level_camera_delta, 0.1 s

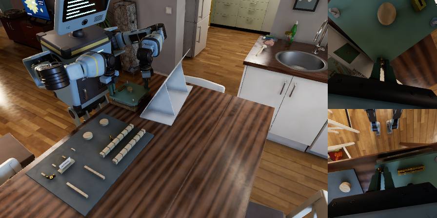R -306 700 1032, -1 100 0, 46 1 89, 10. L -109 700 1092, 0 100 0, -16 -1 99, 10. Base. Camera 780, 0 63 78, 100 0 0

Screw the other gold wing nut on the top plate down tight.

R500500500500552500497 L500500500500553500497 B500500500
